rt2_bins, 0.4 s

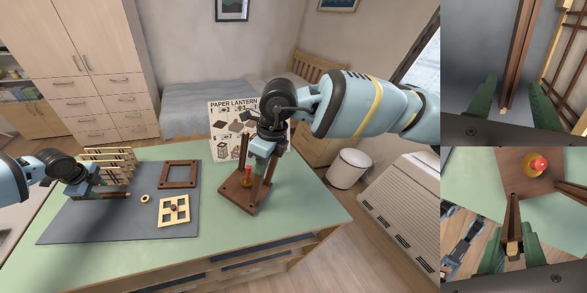R 456 -129 254, 0 -1 -100, 77 -64 1, 22. L 512 447 74, 23 -1 -97, 97 2 23, 42. Base. Camera 147 -2 607, 75 -2 -66, -2 -100 0

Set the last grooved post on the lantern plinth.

0 128 128 128 128 128 128 255 128 129 124 129 127 129 157 128 128 128
